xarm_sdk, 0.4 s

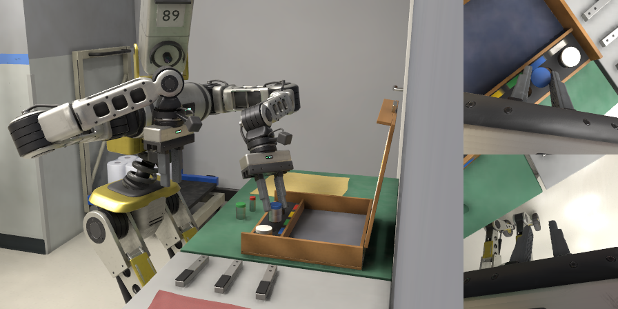R 341 -320 152, 0 0 -100, 0 -100 0, 27. L 507 -158 76, 41 -27 -87, -55 -83 0, 29. Base. Camera 1062 -1149 485, -54 80 -25, 83 56 0
right.set_servo_cartesian([340.6, -320.2, 151.7, 179.9, 0.0, 0.0])
right.set_gripper_position(209)
left.set_servo_cartesian([506.6, -158.4, 75.8, -179.9, -29.5, -33.7])
left.set_gripper_position(226)
base.move(0.0, 0.0, 0.0)

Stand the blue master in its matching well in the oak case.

right.set_servo_cartesian([340.5, -320.0, 151.8, 180.0, 0.0, 0.0])
left.set_servo_cartesian([502.9, -174.7, 66.0, -179.7, -30.1, -34.1])
left.set_gripper_position(0)
